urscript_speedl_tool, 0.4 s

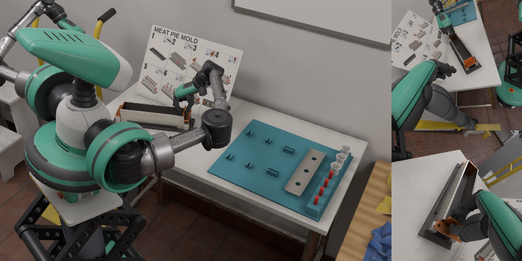R -28 1033 1393, 1 100 4, -98 0 18, 0, tips 15 38 124, 24 53 125, 7 53 125, -10 43 56, -22 42 51. L -457 876 1540, -5 97 -24, -98 0 21, 96, tips 15 12 123, 21 -106 124, 4 -106 125, -13 -107 122, -28 -104 102. Base. Camera 1105, 1 63 78, 100 -2 0

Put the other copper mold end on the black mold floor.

speedl(in_tool([0.001, 0.000, 0.023, -0.05, 0.01, 0.00]), a=5) # right
rq_move(255) # right
set_thumb([0.000, 0.000, 0.000]) # right
set_index([0.000, 0.000, 0.000]) # right
set_middle([0.000, 0.000, 0.000]) # right
set_ring([0.000, 0.000, 0.000]) # right
set_little([0.000, 0.000, 0.000]) # right
speedl(in_tool([0.000, 0.000, 0.000, 0.00, 0.00, 0.00]), a=5) # left
rq_move(0) # left
set_thumb([0.000, 0.000, 0.000]) # left
set_index([0.000, 0.000, 0.000]) # left
set_middle([0.000, 0.000, 0.000]) # left
set_ring([0.000, 0.000, 0.000]) # left
set_little([0.000, 0.000, 0.000]) # left
set_base([0.000, 0.000, 0.000])
